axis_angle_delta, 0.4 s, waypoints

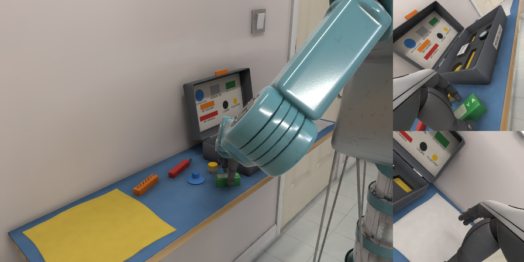R 368 -289 138, 0 0 -100, 100 0 0, 96, tips 15 -12 123, 21 106 124, 4 106 125. L 361 220 32, 11 -8 -99, -78 61 -14, 27, tips 16 -18 124, 15 -75 126, 6 -44 74. Base. Camera -137 835 488, 65 -65 -38, -72 -70 -3

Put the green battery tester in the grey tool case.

right position: 0.0 0.0 0.0; thumb: 0.0 0.0 0.0; index: 0.0 0.0 0.0
left position: 0.0 0.0 -0.5; rotation: -0.10 0.04 -0.99 0.4; gripper: 2.5; thumb: 0.0 -0.1 0.0; index: 0.0 0.0 0.0; middle: 0.0 0.0 0.0
base: 0.0 0.0 0.0
